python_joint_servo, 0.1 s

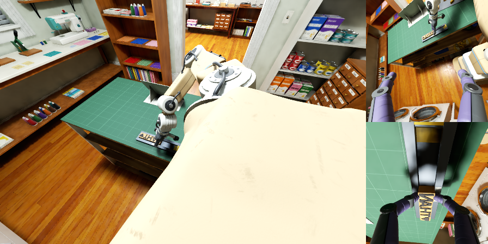R joints 69 67 -116 123 -36 -47 37, 296 -373 897, 35 -5 -94, 2 100 -5, 27, tips 0 -23 145, 0 20 145. L joints 112 33 -72 142 -66 4 -169, 288 44 1252, 25 -58 -77, -88 19 -43, 126, tips 0 75 146, 0 -74 147. Torso joints 640. Base. Head -70 50. Camera 41 -74 1505, 22 -60 -77, -94 -34 0
right.servo_j([1.202, 1.177, -2.026, 2.152, -0.630, -0.812, 0.649])
right.gripper.move(0.027)
right.move_thumb(0.000, -0.023, 0.145)
right.move_index(0.000, 0.020, 0.145)
left.servo_j([1.960, 0.578, -1.258, 2.477, -1.155, 0.075, -2.950])
left.gripper.move(0.126)
left.move_thumb(0.000, 0.075, 0.146)
left.move_index(0.000, -0.074, 0.147)
torso.move(0.640)
base.move(0.000, 0.000, 0.000)
head.move(-1.222, 0.873)

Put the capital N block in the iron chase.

right.servo_j([1.183, 1.210, -2.025, 2.126, -0.544, -0.753, 0.569])
right.gripper.move(0.012)
right.move_thumb(0.000, 0.003, 0.134)
right.move_index(0.000, -0.016, 0.126)
left.servo_j([1.958, 0.580, -1.258, 2.476, -1.155, 0.076, -2.953])
